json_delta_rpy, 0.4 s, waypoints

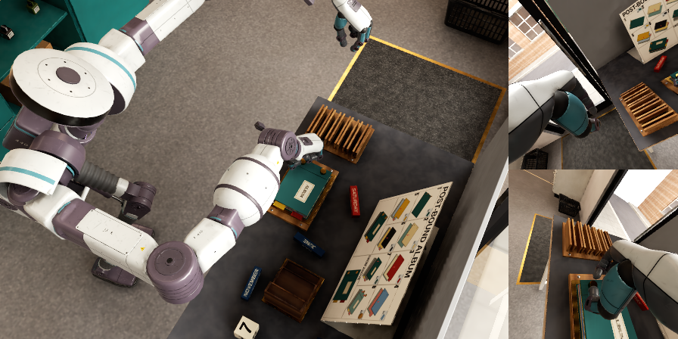R 761 161 912, 1 -2 -100, 71 70 -1, 8, tips 24 37 133, 26 79 136, 9 54 93. L 820 476 1123, -1 -1 -100, -97 26 0, 2, tips 21 -41 153, 24 -74 155, 9 -54 92. Base. Camera 845 -683 2372, -14 47 -87, 97 25 -1

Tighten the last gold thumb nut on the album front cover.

{"right": {"position": {"x": 1.5, "y": 2.3, "z": -0.6}, "rotation": {"roll": 1.1, "pitch": 0.5, "yaw": 32.1}, "thumb": {"thumb_x": 0.1, "thumb_y": 0.1, "thumb_z": 0.0}, "index": {"index_x": -0.1, "index_y": -0.2, "index_z": 0.0}, "middle": {"middle_x": 0.0, "middle_y": -0.1, "middle_z": 0.3}}, "left": {"position": {"x": -0.2, "y": 0.2, "z": 0.2}, "thumb": {"thumb_x": 0.5, "thumb_y": 0.7, "thumb_z": 0.5}, "index": {"index_x": 0.0, "index_y": 0.1, "index_z": 0.0}, "middle": {"middle_x": 0.0, "middle_y": 0.0, "middle_z": 0.1}}, "base": {"forward": 0.0, "left": 0.1, "turn_left": 0.0}}
